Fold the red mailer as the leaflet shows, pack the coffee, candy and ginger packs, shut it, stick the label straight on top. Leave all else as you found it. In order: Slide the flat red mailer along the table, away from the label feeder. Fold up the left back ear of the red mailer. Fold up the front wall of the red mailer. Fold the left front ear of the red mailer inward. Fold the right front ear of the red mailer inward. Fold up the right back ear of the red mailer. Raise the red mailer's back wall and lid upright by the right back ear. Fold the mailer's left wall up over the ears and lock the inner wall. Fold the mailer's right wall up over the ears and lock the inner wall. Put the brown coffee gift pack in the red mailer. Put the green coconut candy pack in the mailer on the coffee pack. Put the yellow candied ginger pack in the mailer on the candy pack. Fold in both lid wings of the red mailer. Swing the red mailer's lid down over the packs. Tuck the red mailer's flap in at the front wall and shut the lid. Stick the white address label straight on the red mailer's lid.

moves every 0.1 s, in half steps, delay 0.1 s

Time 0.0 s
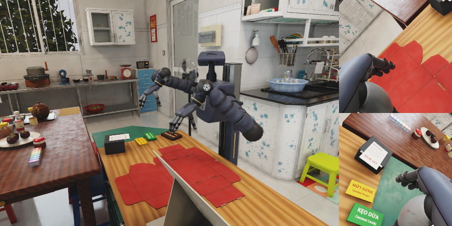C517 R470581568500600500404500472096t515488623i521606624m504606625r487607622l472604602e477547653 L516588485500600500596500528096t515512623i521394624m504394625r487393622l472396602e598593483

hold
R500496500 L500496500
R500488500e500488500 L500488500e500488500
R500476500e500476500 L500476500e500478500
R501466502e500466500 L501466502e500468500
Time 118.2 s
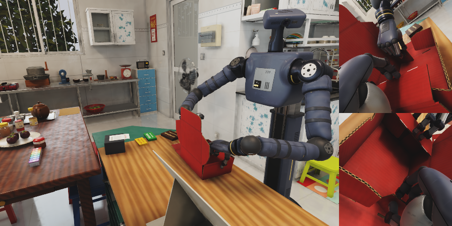C517 R525628505484599494532499405000t522539607i519552609m506546561r490543556l478542550e545574605 L551617464476591533554541427068t509499624i524420625m507413624r490458556l478459551e649597442

hold
L497502499501498497500m500499500
L499502496510488492500t501498500i499500500
L500500494519480487500t501499500i500499500m500498500
L500500494522476484500i500498500
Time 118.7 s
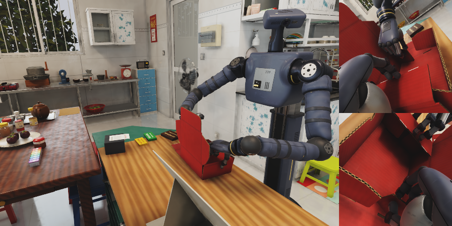C517 R525628505485599494532499405000t522539607i519552609m506546561r490543556l478542550e545574605 L551617464477591535558542430067t509498624i524420625m507412624r490458556l478459551e649598442

L500500494522474484500t501500500
L502500493519472487500t502500500m500499500
L504502494517470489500t502501500i500499500m500499500
L506502493516468492500i500499500
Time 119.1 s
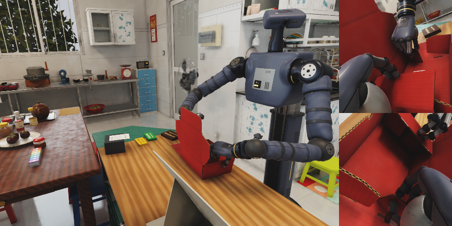C517 R525628505485599494532499405000t522539607i519552609m506546561r490543556l478542550e545574605 L552617463479587545574544449070t509499624i524418625m507410624r490458556l478459551e653599444

L508500493514466493500t502501500i500498500m500499500
L511500494512466493500t502501500i500499500
L511500494513466495500t502502500i500499500m500499500
L511502494515466495500i500499500
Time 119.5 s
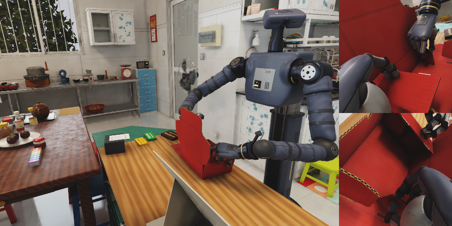C517 R525628505484599494532499405000t522539607i519552609m506546561r490543556l478542550e545574605 L553616461472583548586544474073t510501624i524417625m507409624r490458556l478459551e661602449

L510502492515466495500t502502501i500495500m500498500r500500502l500501501
L512500491514466497500t505501501i500491500m500498501r500501504
L513500489512466498500t506501501i499491500m499498501r500501503l501502505
L512500491514466497500t507501501r500501506
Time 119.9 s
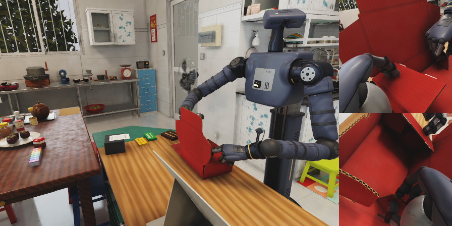C517 R525628505484599494532499405000t522539607i519552609m506546561r490543556l478542550e545574605 L556616460462579549591542502079t510504624i524412625m507407624r490459558l478459552e670605456

L509502495514470493500t506500501e517512551
L502508495513478483500t506499500r500501503l500500502
L499510496512488474500t505498500r500500502l500500502
L499510496508496480500t503497500r500500503l500500503
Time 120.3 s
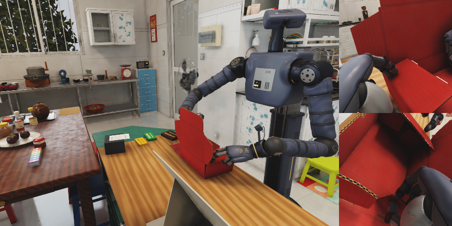C517 R525628505484599494532499405000t522539607i519552609m506546562r490543556l478542550e545574605 L558616458456576547590536525084t515505625i523407625m507405625r490460563l479461556e673607465

Lt501495501i500502501m498504501
L498512501t499488502i500506501m498509501r500499499l501500500
L498512501501500496500t499483502i500508501m498511501r500500497l501500497
Lt500487501
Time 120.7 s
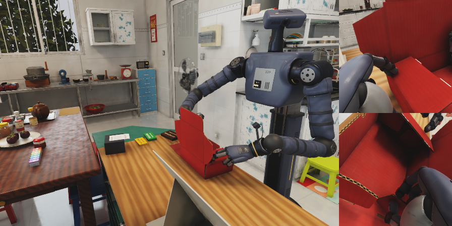C517 R525628505484599494532499405000t522539607i519552609m506546562r490543556l478542550e545574605 L558616458460578549591529528079t516500625i523409626m509404624r490460566l479461559e671607465

Lt501491500i500504500m498511500r500500497
R500510500 L500510500504498499500i500501500m497510500r500500497l500500498
R500514500 L502510499506494500500t502498500l500499498
R500516500 L501508497506492500500t502500500i500498500m497508501r499500497l500499498
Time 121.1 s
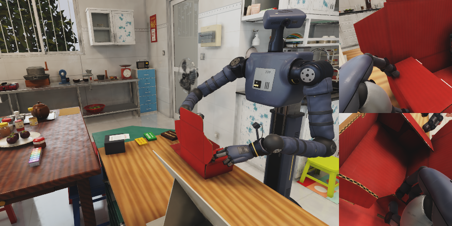C517 R525628505484599494532499405000t522539607i519552609m506546562r490543556l478542550e545574605 L558616457459577549591529530064t513489626i523415626m509405625r491460562l479461556e672607465

R501518502 L502508499506494500500t503502500i500497500m498506501
L501506502505510496500t501505499i500496499m500499500r499500500l501500501
L505506502503524490500t501510499i500493500m500494500r500499503l500500502
L515506505502518493500t500513499i500491500m500492500r500500504l500501505
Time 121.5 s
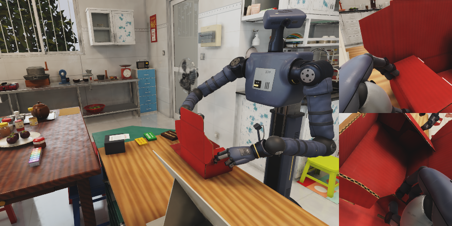C517 R525628505483598493532499405000t522539607i519552609m506546561r490543556l478542550e545574605 L559617457458575552591528532064t515491626i523412626m506411625r490460559l479460554e673607466

L522506513t500509499i500494500m500495501
L526504518t500508499i500494499m501494500r500500502l500501504
L528504518t500507499i500494499m501494500r500500502
L530504517500498500500m502494500r500500502
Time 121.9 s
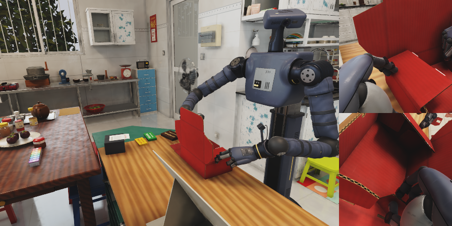C517 R525628505483598493532499405000t522539607i519552609m506546561r490543556l478542550e545574605 L563617459464576555593526525085t515503624i524404626m505401625r490460563l478461559e676606463

L533504520500494500500t500504500i500496500m502496500r500500502
L534504524503490501500t500503500i500497500m502497500e542498546
L532504524503490501500m502499501e541496547
L520502514m501501501e525496529
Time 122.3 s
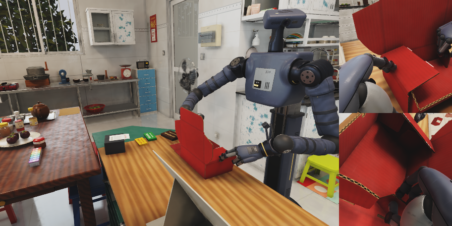C517 R525628505483598493532499405000t522539607i519552609m506546561r490543556l478542550e545574605 L571618463461575554592526530096t515509624i524397625m506392625r490460566l478461560e684605470

L506502504m501504501e507498508
Lm501505501
Lm501505500
L497504503500498500500m501505501
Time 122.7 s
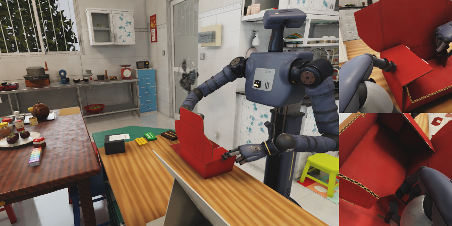C517 R525628505483598493532499405000t522539607i519552609m506546561r490543556l478542550e545574605 L573618465459575553591526533096t515510623i524396625m507392625r490460566l478461560e687605474

L494504513502484499500m501505501e511500526
L492504520503472501500t501501500i500499500e517498547
L493504522503468501500m500504501e516498560
L494504517503472501500t500498500i500502500m500505500e509496560
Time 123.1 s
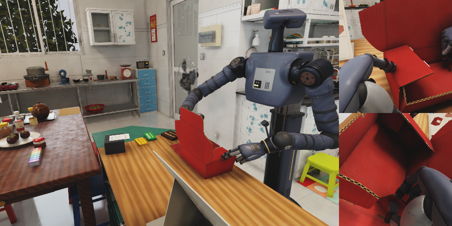C517 R525628505483598493532499405000t522539607i519552609m506546561r490543556l478542550e545574605 L572618467451573547585527545096t515511624i524396625m507394625r490460566l478461560e689605479

L490502508501482502500t500493502i500502501m499503501l501500499e504498535
L490502502499490503500t500485504i500506502m500508501r500500497l501499498e501500508
L489502498t500475503i500510502m500512501l501500497e498502494
L486502497501496502500t500478502i499510502m500512500r500500497l501500497e495502491
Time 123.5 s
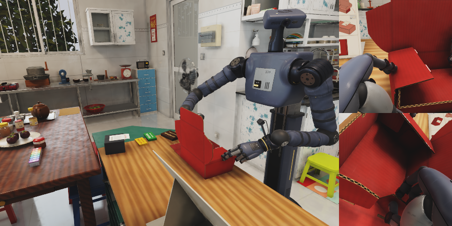C517 R525628505483598493532499405000t522539607i519552609m506546561r490543556l478542550e545574605 L571618468444572541578528556087t515501626i524401626m506397626r490460565l479461559e691604487

L486502497501496502500t501471499i499515502m500517500r500500497l501500497e495502491
L487504498498496501500t501471496i499516501m500517499r500500497e495502493
L486504497498496501500r500500497l500500498e495502493
L489504498500496500500t501484495i499511499m500513499l500500498e495502493
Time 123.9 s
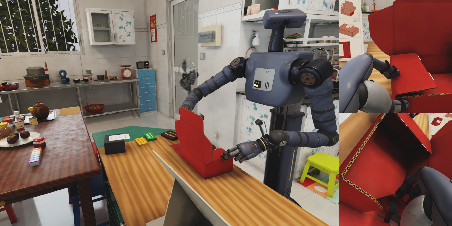C517 R525628505483598493532499405000t522539607i519552609m506546561r490543556l478542550e545574605 L568617467441571538575531558048t515475627i523414628m505410626r490460561l479461555e690604486

L486504497500498500500t501496497i499504498m501507499r500500501l501500500e493502494
L484506497501498502500t501508499i500499498m501506500r500499504l500500502e491502493
L482506498501496502500t501522499i500492498m501497500r500500504l500500505e491502493
L485504499t501523500i500490499r500501503e492504495
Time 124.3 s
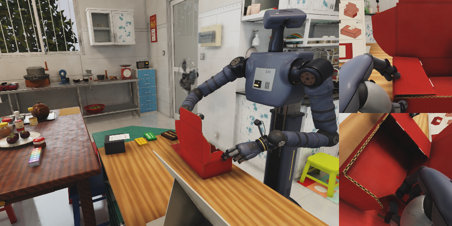C517 R525628505484598493532499405000t522539607i519552609m506546561r490543556l478542550e545574605 L567617466439570536573532561046t515478625i523418627m506415624r490460562l479461556e690604485

L487504500500500500500t500518499i500494499m501493501r500500502e492504496
Lt500507500m501495501r500500502e497502497
Lt500501500l500500501
Lt500499500
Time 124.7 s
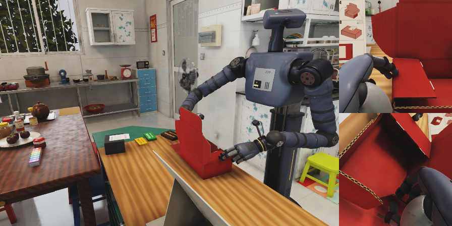C517 R525628505484598493532499405000t522539607i519552609m506546561r490543556l478542550e545574605 L565617466438570535572533561073t515498625i524410625m506408625r490460565l479461559e689605484

Lm501500500
L496502499496502499500t500497500i500502500m500503500
L492498501485510501500t500495500i500504500l500500499e501498461
L486496503477516500500t501482499i500510500m500509499r500499498l500500498e498498441
R502514499 L484498508474518493500t502468496i499515499m501516498r500500497l501500497
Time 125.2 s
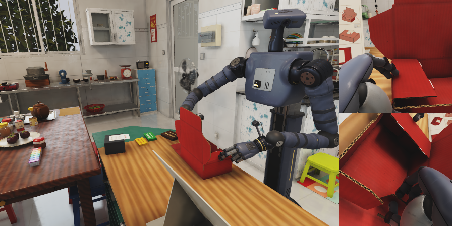C517 R525628505484598493532499405000t522539607i519552609m506546561r490543556l478542550e545574605 L564617466439572532574537556070t515496624i523413625m505409625r490460566l479461559e689605481

R500512500 L483498512476520486500t502465495i499515499m501518498
L484502514478520480500t501476497i499511499m501516499r500500497l501499497
R501510497 L487508516478520476500t501484497i500506499m501517499r500500497
L486512514482518473500t501493499i501503500m501514500l500500498
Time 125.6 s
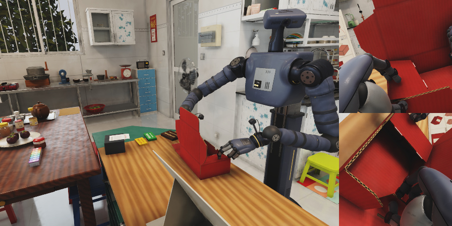C517 R525628505484598493532499405000t522539607i519552609m506546561r490543556l478542550e545574605 L563616467451583525584538538037t514476624i522430624m506417624r490460562l479460556e685605472

L486514509485516469500t503495499i501500500r500500498l500500498
L487512505485514469500t502503501i501495501m499501501r500500501l500500501
R502510499 L489510504486512469500t501508501i500492501m500496501r499499504l500500502
L489510504488510466500t500519501i500483501m500486501r499500504
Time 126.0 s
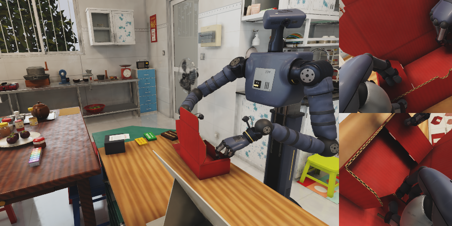C517 R525628505484599493532499405000t522539607i519552609m506546562r490543556l478542550e545574605 L561618469472594519594523524033t515476624i524429625m506426624r491460561l479460555e674606464

L489508504488508466500t500510501i500494501m500495501r500500504l500500502
L490510502488506468500t500515500i500490500m499489501r500500502l500500502
L492512503490504467500t500503500i500498500m499496501r500500502
L492514503490502465500t500508500i500491500m499488500l500500502
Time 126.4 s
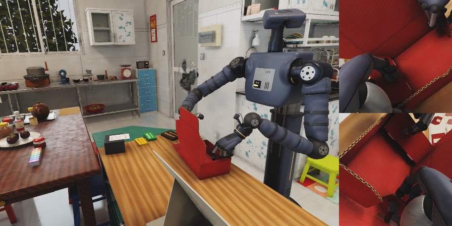C517 R525628505484599493532499405000t522539607i519552609m506546561r490543556l478542550e545574605 L560620470496599511598502518061t515492625i524416626m507415626r490460565l478460558e660606460

L492510501491502469500i500494500m499490499
L496506499496502482500m500491499
Ll501501501
L499502498
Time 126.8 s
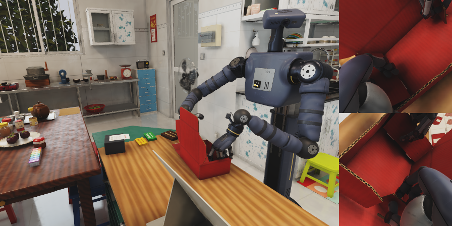C517 R525628505484599493532499405000t522539607i519552609m506546561r490543556l478542550e545574605 L560622470514599506597485517075t515497625i524409626m506405625r490460566l478460559e648605459

Lm499500500
hold
L499500498t500502500i500497500m499499501
L501500497500508500500
L502500495500514500500t500505500i500495500m499496501
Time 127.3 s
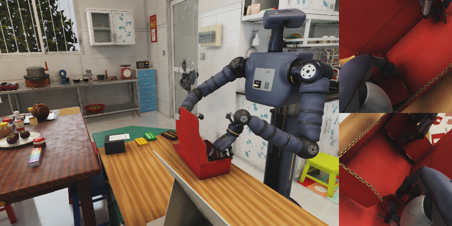C517 R525628505484599493532499405000t522539607i519552609m506546561r490543556l478542550e545574605 L560622470514599506598485516077t515499625i524408626m506404625r490460566l479461560e648605459

L504500494500516500500m500497500
L504502492499518498500t500504500i500496500m500496500
L503502490500524500500
L503502486500530500500t500502500i500498500
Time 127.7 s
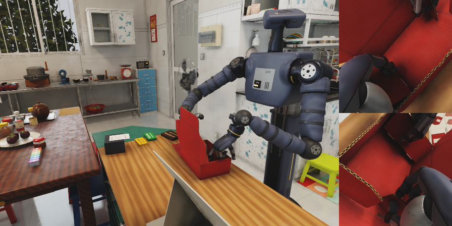C517 R525628505484599493532499405000t522539607i519552609m506546561r490543556l478542550e545574605 L561622469515599504599485503087t515504625i524403626m506400626r490460566l479461560e649604455

L505500483500532500500
L504500482500534500500t501500500m500499500
L499502481498536501500t500493501i500503500m500503500r500500499l500500499
L496502482498534501500t500484502i500507501m500509500r500500497l500500498
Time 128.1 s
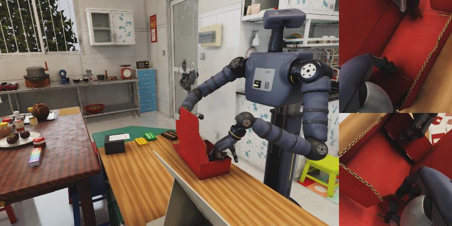C517 R525628505484599493532499405000t522539607i519552609m506546561r490543556l478542550e545574605 L562622466515599500596486478090t515505625i524401626m507398625r490460566l479461560e650601449

L495502485498528501500t501471501i499514502m499515500l500500497
L492502490498524501500t501473499i499513501m499516500r500500497l501500497
L493504494500518500500t502471495i499515500m499517499r500500497l501499497
L492502496500514500500t499517498i501496498m500498500r500500499l501500500
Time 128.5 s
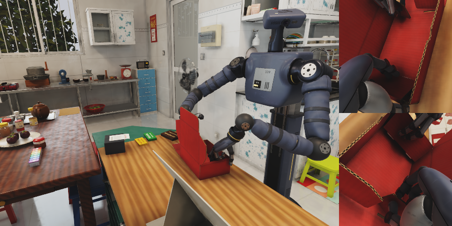C517 R525628505484599493532499405000t522539607i519552609m506546561r490543556l478542550e545574605 L560622463513599495590486459050t515478626i523416627m507411626r490460563l479461557e648598443

L493502498500512500500t500523498m500498500r500499504l500500502
L491502499500512500500t501517499i501499499m500506500l500501503
L492502496500512500500t500507499i500499500m499504500r500500502
L494502496501512502500t500499500m499501500r500500501l500500502
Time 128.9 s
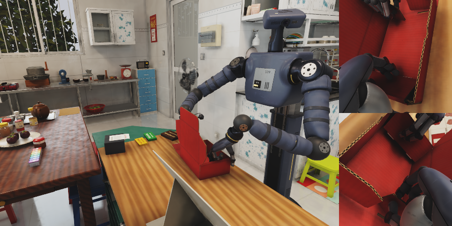C517 R525628505484599493532499405000t522539607i519552609m506546561r490543556l478542550e545574605 L559622463512599494585486450066t515495624i524414626m507413626r490460566l479461558e646597442

L494502496501512502500t500497501i500500499m499501500
L494502496500512500500t500494501i500503500m500501500
L493502498501512502500t500495500i500504500m500501500
L493502498501512504500t500495499i500501500m500503499
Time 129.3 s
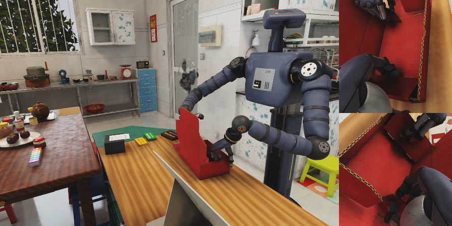C517 R525628505484599493532499405000t522539607i519552609m506546561r490543556l478542550e545574605 L558622462511599493580487442061t515491625i524415625m506414626r490460566l479461560e645596440

L495504498503514503500t500495500i500501500r500500498l500500498
L495504498503514503500r500500497
L495504498503514503500t500498500m500502500
L495504498503514503500l500499498
